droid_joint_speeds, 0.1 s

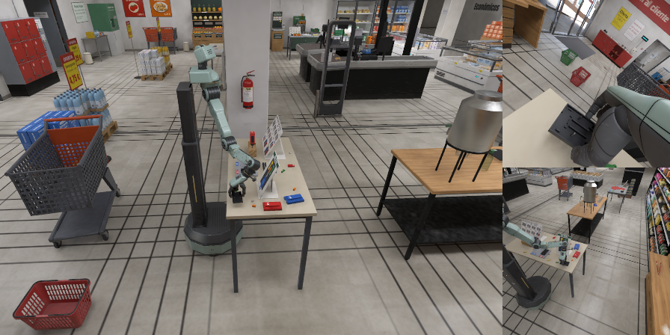R joints 63 33 61 -35 -108 108, 231 -554 924, 0 0 -100, -100 -5 0, 42, tips 19 14 149, 20 98 150, 8 54 76, -13 52 67. Torso joints 774. Base. Camera 189 -2162 2133, 8 85 -52, 100 -9 0

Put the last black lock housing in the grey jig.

[0.00, 0.00, 0.07, -0.01, -0.06, -0.04, 0.77, 0.000, 0.000, 0.000, 0.000, 0.000, 0.000, 0.000, 0.000, 0.000, 0.000, 0.000, 0.000, 0.000, 0.000, 0.000, 0.00]
